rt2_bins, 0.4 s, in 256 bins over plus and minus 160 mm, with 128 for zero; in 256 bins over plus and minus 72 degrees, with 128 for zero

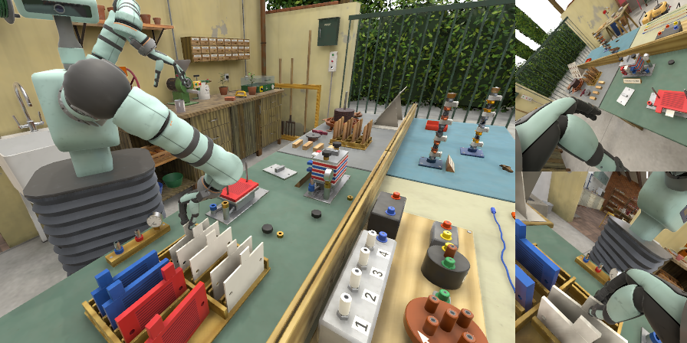R 191 -459 129, -22 -13 -97, -51 86 0, 0, tips 13 34 105, 19 46 106, 4 46 106. L 283 -47 452, -1 1 -100, -100 -3 1, 81, tips 13 10 103, 18 -89 104, 3 -90 105. Base. Camera 106 -1010 537, 43 79 -44, 87 -49 -3

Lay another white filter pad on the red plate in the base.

0 128 128 131 128 128 128 255 128 128 128 128 128 128 128 128 128 128 128 128 128 128 128 0 128 128 128 128 128 128 128 128 128 128 128 128
